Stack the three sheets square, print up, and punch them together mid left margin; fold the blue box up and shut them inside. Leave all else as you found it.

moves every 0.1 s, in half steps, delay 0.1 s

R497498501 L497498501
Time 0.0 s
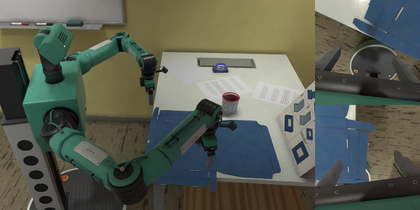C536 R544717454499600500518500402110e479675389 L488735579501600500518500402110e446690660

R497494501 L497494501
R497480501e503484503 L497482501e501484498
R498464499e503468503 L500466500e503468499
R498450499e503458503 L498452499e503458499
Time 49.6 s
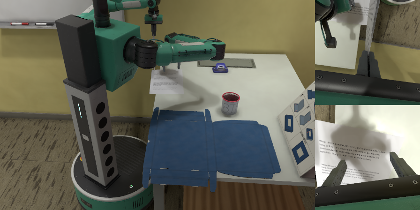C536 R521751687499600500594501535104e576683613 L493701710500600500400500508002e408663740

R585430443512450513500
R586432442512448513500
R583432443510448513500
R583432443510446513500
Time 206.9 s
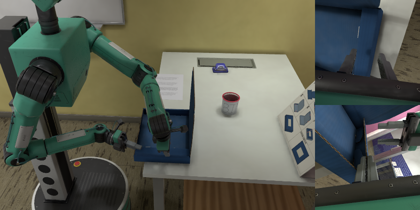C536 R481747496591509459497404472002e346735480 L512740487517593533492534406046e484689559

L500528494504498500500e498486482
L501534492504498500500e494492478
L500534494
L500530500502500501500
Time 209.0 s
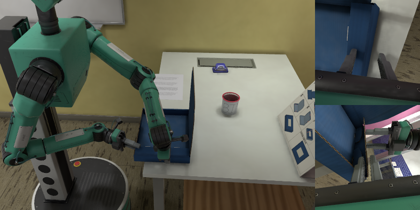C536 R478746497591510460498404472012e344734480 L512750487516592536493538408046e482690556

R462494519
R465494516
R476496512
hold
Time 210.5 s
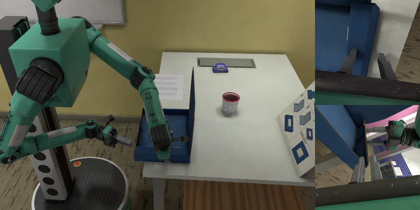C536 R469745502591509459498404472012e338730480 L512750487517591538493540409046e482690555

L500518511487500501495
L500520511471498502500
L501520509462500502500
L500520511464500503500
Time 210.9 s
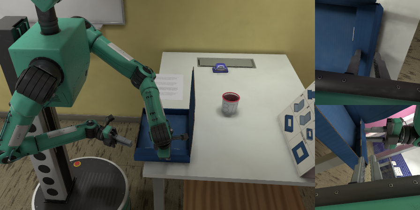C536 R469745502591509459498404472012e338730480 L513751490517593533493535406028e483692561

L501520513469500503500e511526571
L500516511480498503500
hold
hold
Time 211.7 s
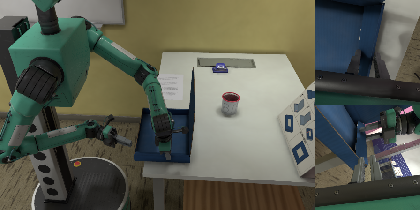C536 R469745502591509459498404472012e338730480 L513754492515598513493514401027e486697574

R526500489484492517500 L498516499484500502496
R533500487479490522500 L498522499478500502500
R536500486478490523500 L500526500478500502500
R536500486480490524500 L498522499485500500500
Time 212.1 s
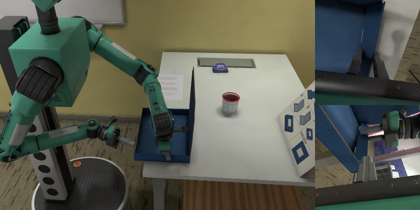C536 R474745500592515463509402482000e338731482 L513755491514599504493505400024e485699579

R534500485480490522500 L499514497494500500476
R532498485479490522500
R532498485478490523500 L498504499
R534498485478490523500
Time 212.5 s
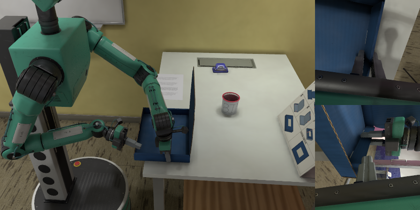C536 R481745497591525467526404498000e342732487 L513758491514599498492499400015e484702581

R531500487480490522500
R519500490488492515500
hold
hold
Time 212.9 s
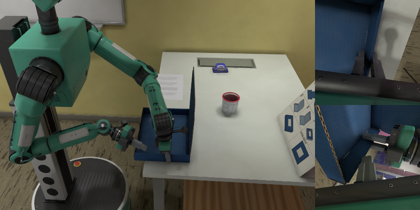C536 R488746494589534469540409513000e350737484 L513758491514599498492499400014e484702581

hold
hold
hold
hold
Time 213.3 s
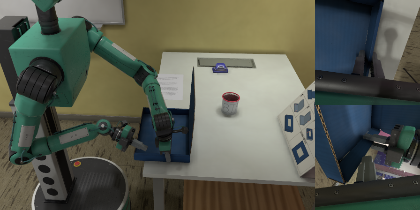C536 R487746494589535470540409513000e350737484 L513758491514599498492499400013e484702581

hold
hold
hold
hold
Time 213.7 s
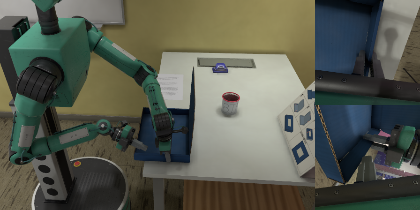C536 R487746494589535470540409513000e350737484 L513758490514599498492499400012e484702581

hold
hold
hold
hold
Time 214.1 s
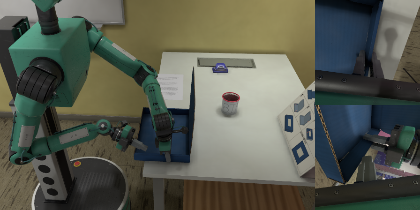C536 R487746494589535470540409513000e350737484 L513758490514599498492499400011e484702581

hold
hold
hold
hold
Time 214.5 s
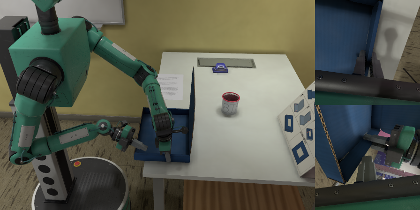C536 R487746494589535470540409513000e350737484 L513758490514599498492499400010e484702581

R498508499
R499518497
R498522499
R497522501
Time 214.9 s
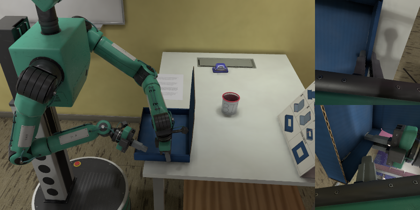C536 R487747494589535470540409513000e350737484 L513758490514599498493499400009e484702581

hold
hold
R499516502
hold
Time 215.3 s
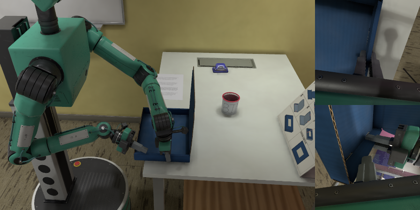C536 R487748494589532469538409514000e349736484 L513758490514599498493499400008e484702581

hold
R499518504
R498526506
R499536508
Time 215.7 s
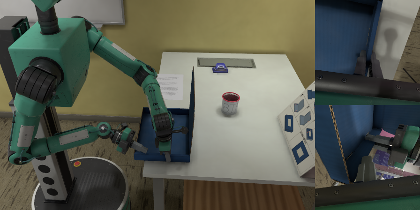C536 R487748494590532469538409514000e349737484 L513758490514599498493499400008e484702581

R499536508
R499536508
hold
hold
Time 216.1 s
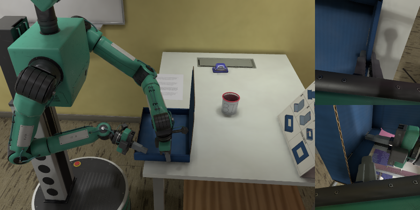C536 R487749494590530468536408515000e349736484 L513758490514599498493499400008e484702581

hold
L499502504500500500509
hold
L499500504499500502509
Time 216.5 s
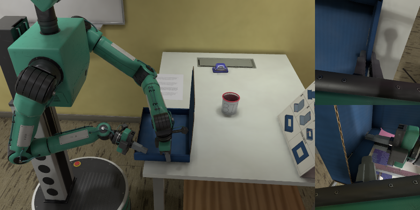C536 R487749494590530468536408515000e349736484 L513758490514599498493499400009e484702581

hold
L499500502500500500500
hold
hold
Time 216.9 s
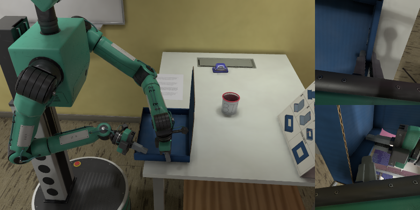C536 R487750494590530468536408515000e349736484 L513759490514599497493498400010e484702581

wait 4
L499500502500500500510
hold
hold
hold
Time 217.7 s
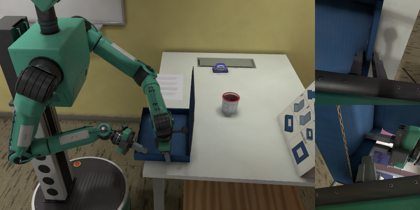C536 R487750494590530468537408515000e349736484 L513759491514599497493498400020e484702581

L502498501
hold
R499512504 L499492502502500501514
R498482499 L499484502
R499470497 L500480500503500499500
R498474499
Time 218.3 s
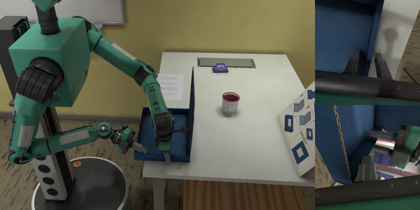C536 R488749494589533469539409514000e349737484 L513757491513599498493499400034e484702581

hold
R496498500500500500500
hold
hold
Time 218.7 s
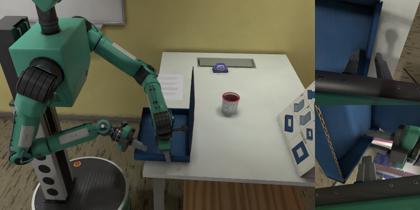C536 R487745494589534470540409514000e349737484 L513756491514599499493500400034e485701581

hold
R499498502 L497460501
L499426508500500500466
L502426548e525474546
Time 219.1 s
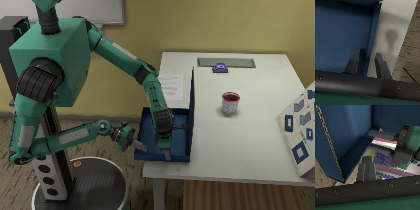C536 R487745493589534469540409514000e349737484 L513751491514599499493500400034e485700581

L504454592501500503500e521488588
L505476618500500504500e511500612
L502490624500500504500e501506617
L502498626500500504500e492504617
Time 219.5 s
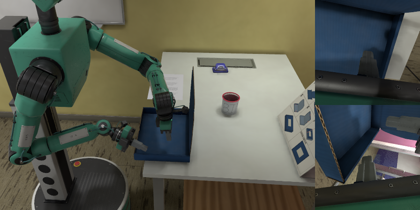C536 R487745494589534470540409514000e350737484 L513742509513599499493500400000e489697596

R500494500501498498540 L502500626502500505500e486500617
R514468503511478487500e512508432 L500500625501500507500e480496615
R527436508523458479500e529514363 L500500625
R535416510529446475500e552508321 L501498621502500505500
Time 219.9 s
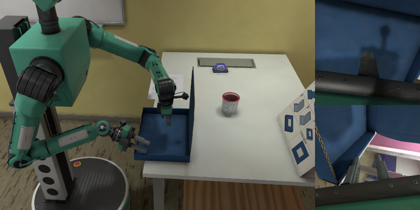C536 R489741494593531480533406512040e350737479 L514741536509600499493499400000e487697621

R537412510532444478500e576492304 L501498621502500505500
R539412511533442483500e601472295 L502500624500500506500
R538410513535442488500e623448293 L501502621500500506500
R540408514536442497500e645418297 L500520608
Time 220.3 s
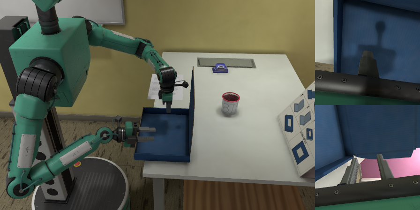C536 R497723497596516525517401500040e365736440 L514741561506600499492499400000e479694644

R542408513532444506500e657388315 L500536586501500503500
R541414510526452517500e652376350 L499532551
R540422507520460525500e637376389
R538432507513470533500e623388424
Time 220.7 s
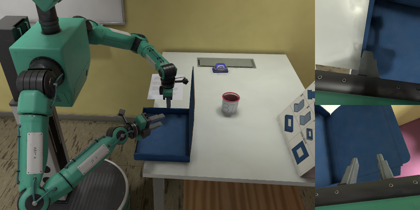C536 R506705500579513560526405486040e395716404 L514747576504600499492500400000e470692658

R536438506504480538500e616396447
R537442510494488547500e618412474
R542444513483498554500e629430502
R543446517476506555500
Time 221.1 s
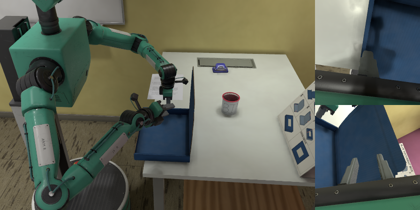C536 R514693502563534569555417490040e419696392 L514747576504600500492500400000e470692658

R543450517470514555500
R543452517463518550500
R541454516457524548500
R541456516454528544500
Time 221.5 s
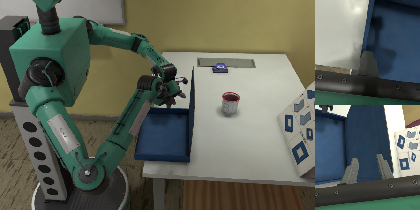C536 R524683505550570551582442500040e449685402 L514747576504600500492500400000e470692658

R541456516454530540500
R540456518451530536500e611394606
R540458518450530534500e590370603
R530466512460524525500e560384578
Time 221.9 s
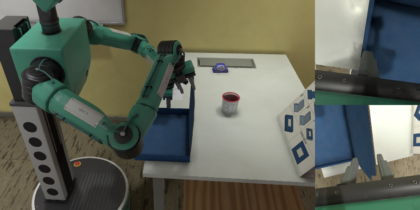C536 R532675509533594513594467497040e475665422 L514747576504600500492500400000e470692658

R512482503
R500496496
R498496495
hold
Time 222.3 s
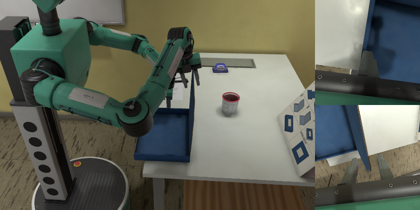C536 R535671510526597498596474493040e483650432 L514747576504600499492500400000e471693658

hold
R502528501500500500494e498494495 L497512503
R504554500e493502486 L497524503
R503568497e494520489 L496532505
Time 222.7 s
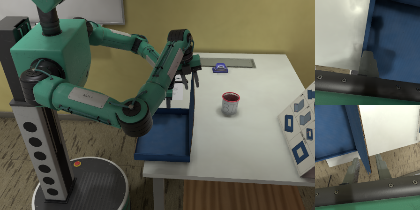C536 R536675510526597498596474493034e482650431 L514749576504600499492500400000e470693658

R503564497 L497528503500498500500
R501542498 L495522502
R502512501499500497473
R499500502499500493500
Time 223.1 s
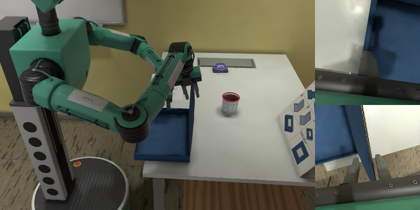C536 R537686510526597498596474493024e481654429 L514751576504600499493500400000e469694659

R497500501499500487500
R497500501497498469500
R497502501496500451500 L495520502
R496502500495500442500
